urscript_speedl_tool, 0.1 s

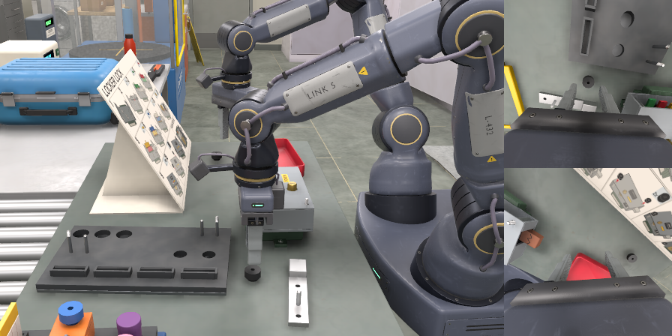R -31 395 1124, 0 100 0, -72 0 70, 64. L 10 445 726, 0 100 0, -7 0 100, 43. Base. Camera 505, 1 39 92, 100 -2 0

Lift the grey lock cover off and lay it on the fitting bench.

speedl(in_tool([0.077, -0.209, -0.061, -0.02, -0.01, 0.75]), a=5) # right
rq_move(106) # right
speedl(in_tool([0.000, 0.000, 0.000, 0.00, 0.00, 0.00]), a=5) # left
rq_move(155) # left
set_base([0.000, 0.000, 0.00])
